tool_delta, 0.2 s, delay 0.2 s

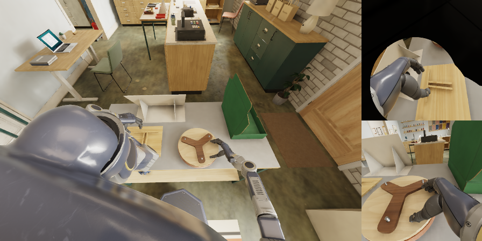R 199 748 302, -68 70 22, 16 -15 98, 88, tips 18 -5 125, 21 98 125, 4 99 125, -11 99 121, -28 98 106. L -283 620 378, 2 100 0, -85 2 -53, 52, tips 15 -13 125, 23 -80 125, 6 -80 125, -10 -40 66, -21 -39 60. Base. Head 32 54. Camera 827, -1 82 58, 100 1 0

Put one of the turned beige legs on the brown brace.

R493497510501499499499t494500499m500500500r498500500l500502499 L473537488499500508501t500500500i500500500m500500500r500500500l501500500 B500500500
